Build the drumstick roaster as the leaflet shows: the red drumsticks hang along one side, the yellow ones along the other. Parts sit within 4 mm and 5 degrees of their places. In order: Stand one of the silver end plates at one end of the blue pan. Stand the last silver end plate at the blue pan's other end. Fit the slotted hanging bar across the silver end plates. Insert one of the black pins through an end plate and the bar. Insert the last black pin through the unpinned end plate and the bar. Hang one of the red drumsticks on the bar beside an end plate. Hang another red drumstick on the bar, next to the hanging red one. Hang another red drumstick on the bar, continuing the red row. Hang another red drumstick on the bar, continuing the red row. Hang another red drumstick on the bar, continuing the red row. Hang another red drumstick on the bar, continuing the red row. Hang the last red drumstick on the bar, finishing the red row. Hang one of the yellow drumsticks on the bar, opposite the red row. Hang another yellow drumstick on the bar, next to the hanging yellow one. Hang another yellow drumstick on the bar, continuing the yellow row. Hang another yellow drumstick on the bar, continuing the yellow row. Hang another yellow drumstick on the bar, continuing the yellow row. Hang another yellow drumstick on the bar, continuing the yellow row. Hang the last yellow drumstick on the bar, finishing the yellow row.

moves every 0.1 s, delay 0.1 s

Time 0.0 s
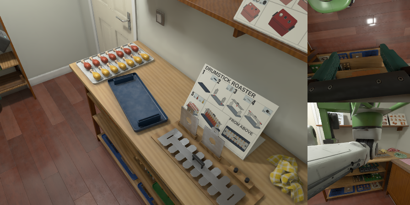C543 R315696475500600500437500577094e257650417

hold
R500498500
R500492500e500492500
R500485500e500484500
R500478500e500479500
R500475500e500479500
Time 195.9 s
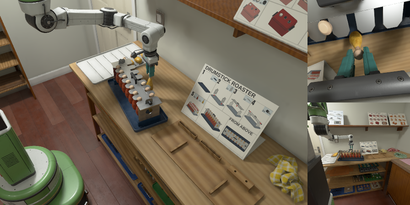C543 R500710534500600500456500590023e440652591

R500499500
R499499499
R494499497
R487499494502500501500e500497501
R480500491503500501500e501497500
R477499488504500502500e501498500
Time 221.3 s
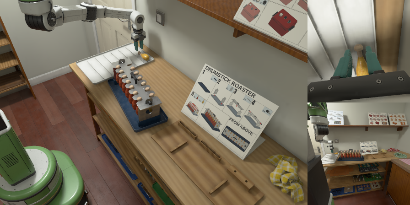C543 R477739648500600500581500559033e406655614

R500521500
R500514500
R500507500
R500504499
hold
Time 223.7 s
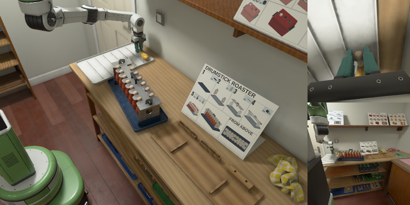C543 R477741648500600500580500560024e406656614

R503444495497500498500
R503448493496498498500e489476509
R503456487497496498500e490478508
R502471476498489499500e488485506
R501485466499482500492e489491505
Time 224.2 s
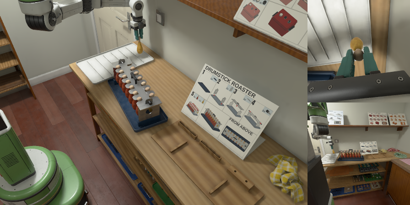C543 R479714644504600496579499562024e399642620

R501494458500477501500
R500498453501474502500
R500499451500473502500
R500499450500473501500
R500499450500473501504e505497499
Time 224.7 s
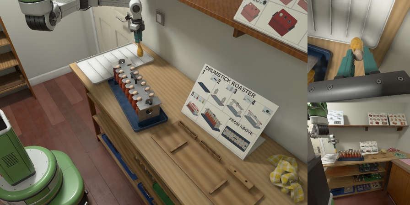C543 R479710620504600498543500590023e395640622

R500499451500473502500
R501499451499473502500
R501499451499473502500
R501499450500473502500e518502494
R502500450500473501500e522501492
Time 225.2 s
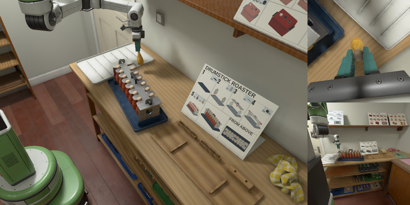C543 R479710593501600500495500600023e402640620

R506501451500474501500
R508501454499476500500
R507502464499484500500
R504502475499493500500
R502501487500498500500
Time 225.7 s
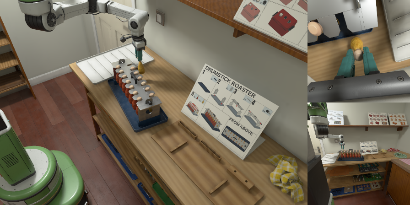C543 R482711571500600500458500591023e413643614

hold
hold
R499499500
R498499499
R494499497
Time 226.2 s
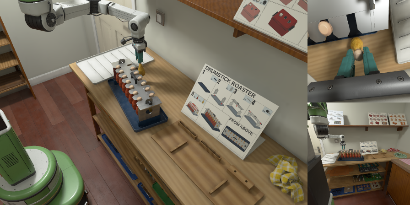C543 R482711569500600500457500590023e414643614

R487499494502500501500e498495502
R480499490503500502500e498495502
R476499488504500502500e499495501
R475500488504500502500e499496501
R477500489504500502500
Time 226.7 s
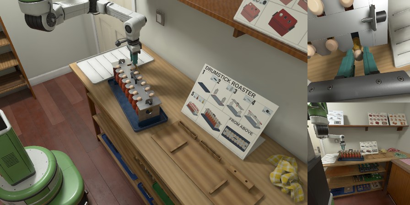C543 R472711564498600506457494590023e413641615

R484502493503499502500
R491503496502500501510
R496503498501500501500
R498501499
hold
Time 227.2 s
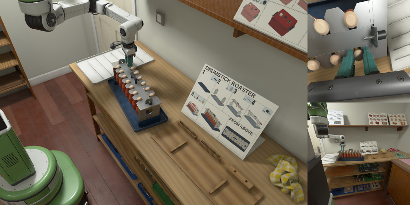C543 R467712562496599509457490589023e413641615

hold
hold
hold
hold
hold
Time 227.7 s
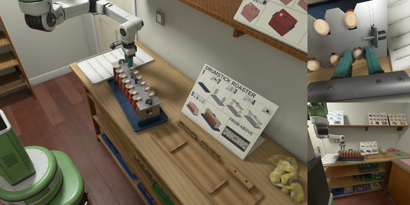C543 R467712562495599509457490589033e413641615

hold
hold
hold
R500492500
R499484500
R498474499
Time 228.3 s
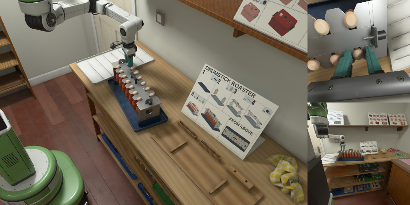C543 R467710562496599509457490589033e413640615

R495468497500500500510e499481503
R487471491e498483503
R477477484500500500522e497487503
R468483477e498494501
R462486472500500500530e501495500
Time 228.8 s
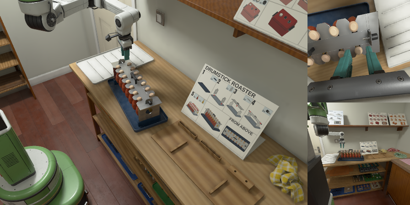C543 R462697558496599509457490590038e412633616

R460488470e504496499
R459489470499500501524e508499495
R461488471e512497493
R464490474500500501510
R473492480
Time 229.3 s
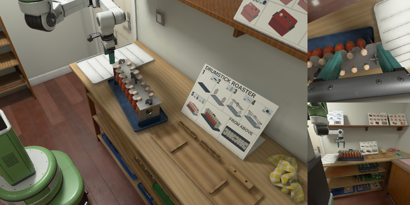C543 R439690542496600509457490590084e417631614

R483495487
R492498494
R497499498
hold
hold
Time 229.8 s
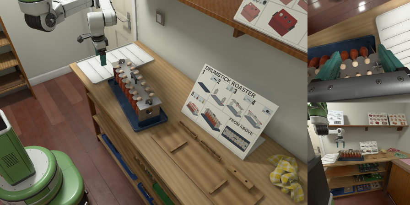C543 R433688537496599509457490590084e420631613

hold
hold
hold
hold
hold
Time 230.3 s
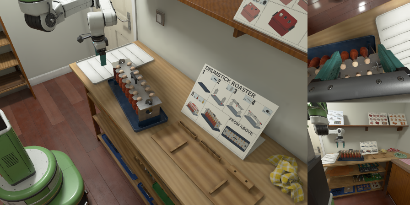C543 R433688537495599509457490590084e420631613

hold
hold
hold
hold
hold
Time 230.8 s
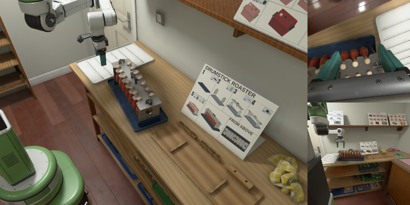C543 R433688537495599509457490590084e419631613

done
